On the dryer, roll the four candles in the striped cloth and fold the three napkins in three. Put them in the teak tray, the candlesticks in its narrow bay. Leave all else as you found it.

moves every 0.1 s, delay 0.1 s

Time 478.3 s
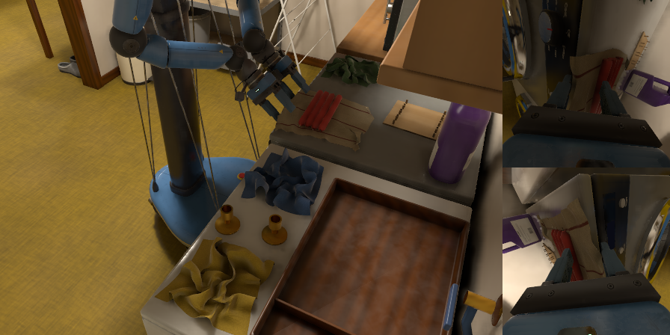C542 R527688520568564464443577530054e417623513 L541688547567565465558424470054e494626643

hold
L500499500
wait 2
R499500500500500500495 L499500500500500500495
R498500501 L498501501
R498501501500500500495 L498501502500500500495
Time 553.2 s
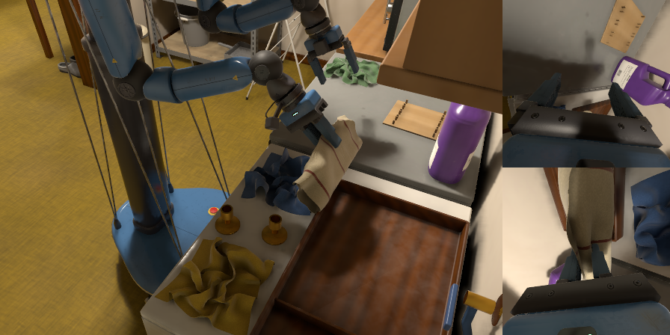C542 R545651434566567466441575531023e429628469 L561650510547585476579448469090e471629565

B503492500
B502494500
B501496499
B501497499
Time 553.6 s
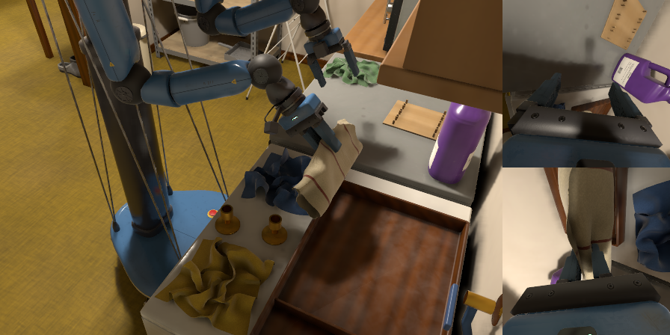C542 R545651430566567466441575531023e429628465 L561650507547585476579448469090e470629561

hold
hold
hold
hold
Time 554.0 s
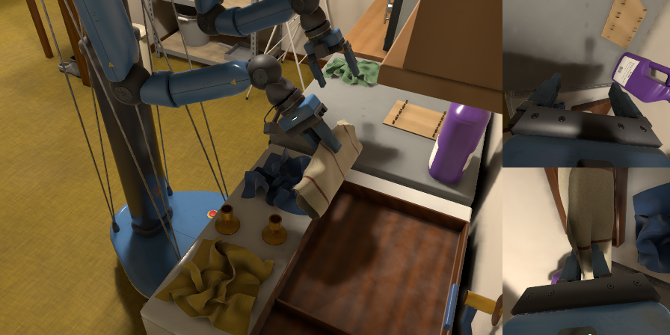C542 R545651430566567466441575531023e429628465 L561650506547585475579448469090e470629560

hold
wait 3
Re501503500 L500499500e501503499
Re502507500 Le503507498
R500498500e502510500 Le504510498
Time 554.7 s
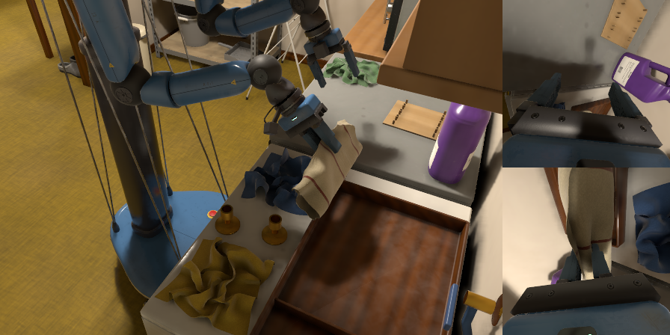C542 R545651430566567466441575531023e429628465 L561650506547585475579448469090e470629560

R500497500e503512499 L500498500e505512497
Re504514499 Le506515496
Re505517499 Le507517496
Re506518499 Le508518495
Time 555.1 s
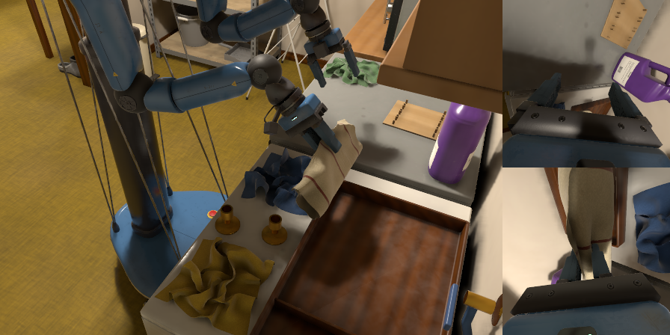C542 R545651430566567466441575531023e430633464 L561650506547585475579447469090e472634559

Re506519499 Le509519494
Re507519499 Le510519494
Re508519499 Le510519494
Re508518498 Le511518493
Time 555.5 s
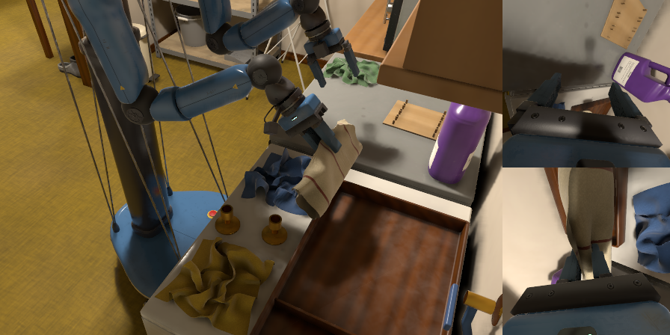C542 R545651430566567466441575531023e433642464 L561650506547585475579447469090e476642556

Re508518498 Le511518493
Re508516499 L500500500e510516494
Re507514499 Le509513495
R499500500e506511499 Le508511495
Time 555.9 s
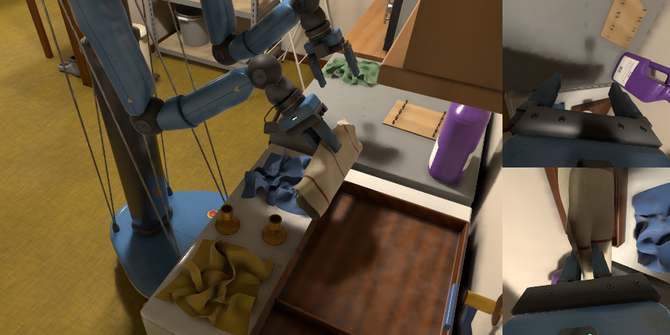C542 R545651430566567466441575531023e436649463 L561650506547585475579447469090e481650554

Re504509499 Le506508497
L499500501
hold
R500499501
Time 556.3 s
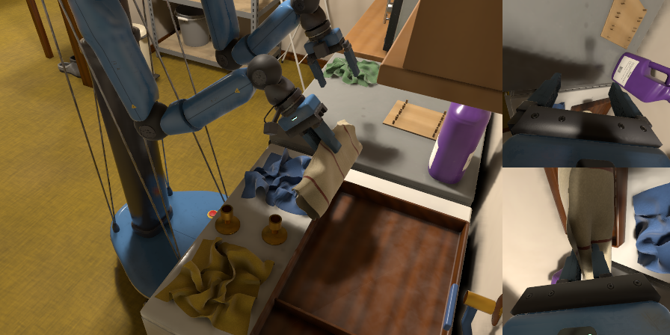C542 R545651430566567466441575531023e438653463 L561650506547585475579447469090e483653552

hold
hold
hold
hold
L500500500
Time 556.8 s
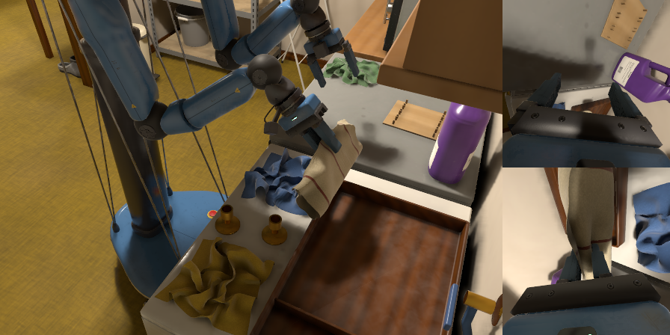C542 R545651430566567466441575531023e438653463 L561650506547585475579448469090e483653552

hold
R500499496
R502499492
R504499486
R506500481
